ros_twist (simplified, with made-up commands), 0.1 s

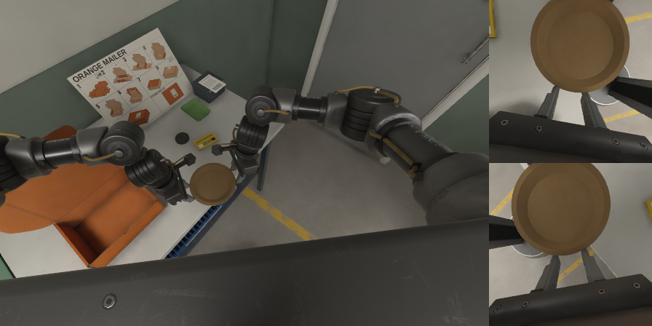R 449 -21 138, -7 24 -97, 96 28 0, 39. L 401 141 138, 7 -24 -97, -96 -29 0, 40. Base. Head -7 60. Camera 115 -8 791, 49 -6 -87, -12 -99 0

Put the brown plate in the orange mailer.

right_twist: {linear: {x: 0.000, y: 0.000, z: 0.000}, angular: {x: 0.00, y: 0.00, z: 0.00}}
right_gripper: {position: 0.039}
left_twist: {linear: {x: 0.000, y: 0.000, z: 0.000}, angular: {x: 0.00, y: 0.00, z: 0.00}}
left_gripper: {position: 0.040}
cmd_vel: {linear: {x: 0.005, y: 0.000}, angular: {z: 0.03}}
head: {pan: 0.00, tilt: 0.00}
